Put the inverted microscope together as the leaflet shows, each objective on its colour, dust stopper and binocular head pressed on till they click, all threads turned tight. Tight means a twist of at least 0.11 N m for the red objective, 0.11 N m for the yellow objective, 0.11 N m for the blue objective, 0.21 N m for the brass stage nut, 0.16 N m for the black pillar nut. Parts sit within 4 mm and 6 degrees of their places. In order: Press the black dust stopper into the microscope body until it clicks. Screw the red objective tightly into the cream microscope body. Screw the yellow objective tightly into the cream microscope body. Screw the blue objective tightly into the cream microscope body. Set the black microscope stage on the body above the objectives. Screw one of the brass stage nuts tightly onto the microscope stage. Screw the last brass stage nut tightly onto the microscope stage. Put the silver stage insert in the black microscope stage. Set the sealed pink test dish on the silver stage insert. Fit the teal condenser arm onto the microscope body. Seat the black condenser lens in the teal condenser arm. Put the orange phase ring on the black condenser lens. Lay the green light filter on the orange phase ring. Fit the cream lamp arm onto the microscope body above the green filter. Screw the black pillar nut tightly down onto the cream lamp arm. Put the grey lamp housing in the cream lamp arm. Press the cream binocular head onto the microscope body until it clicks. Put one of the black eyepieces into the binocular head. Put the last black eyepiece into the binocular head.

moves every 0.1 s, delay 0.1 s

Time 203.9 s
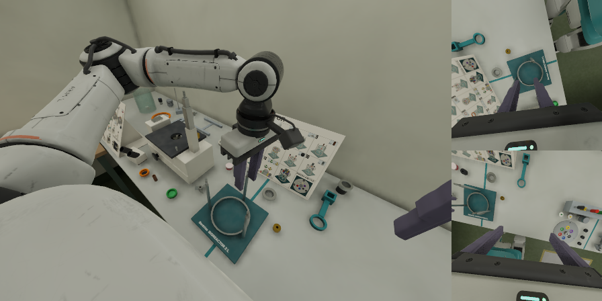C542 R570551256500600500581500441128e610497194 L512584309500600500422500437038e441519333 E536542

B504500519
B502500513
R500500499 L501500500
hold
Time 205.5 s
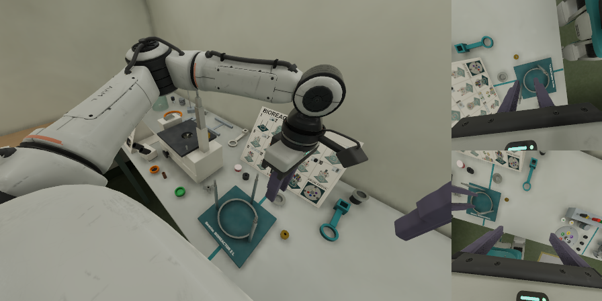C542 R570551256500600500581500441128e610496194 L534588302499600500422499437038e463519332 E536542

L530540491500500499518
L522547494
L516550496501500499507
L512551497e515526495
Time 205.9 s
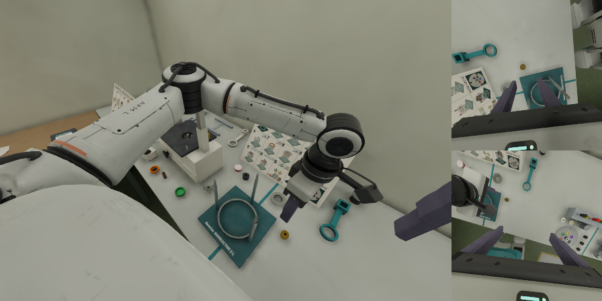C542 R570551256500600500581500441128e610497194 L547609298499600500422499437063e479531328 E536542

L510550497500500499505e514523494
L508546497
L506540498
L504531499
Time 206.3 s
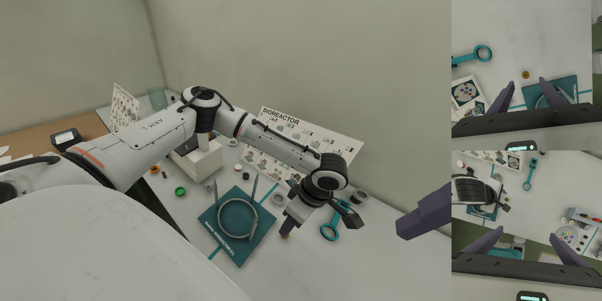C542 R570551256500600500581500441128e610496194 L550627296500600500422500437068e484538326 E536542

L502522500
L500511500
L500503500
hold
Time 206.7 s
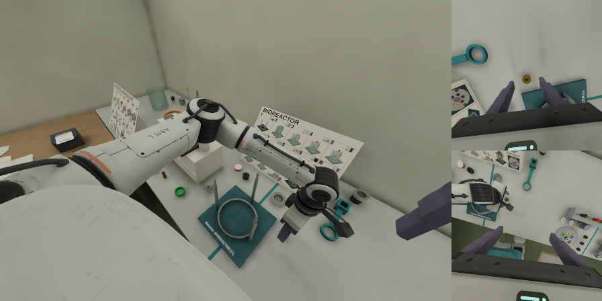C542 R570551256500600500581500441128e610496194 L551635296500600500422500437068e486545324 E536542

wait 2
L500507500
L500515500500500500496
L500519500
L500519501500500500475
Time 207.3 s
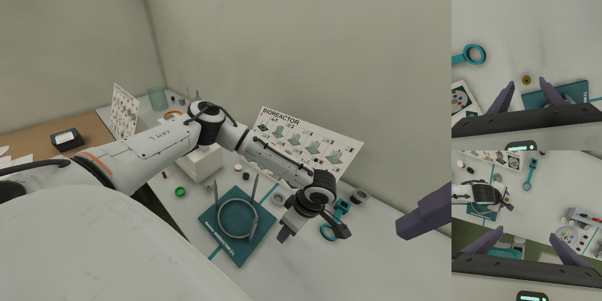C542 R570551256500600500581500441128e610496194 L551639296500600500422500437068e486547324 E536542

L500517500
L500513500
hold
L500501501
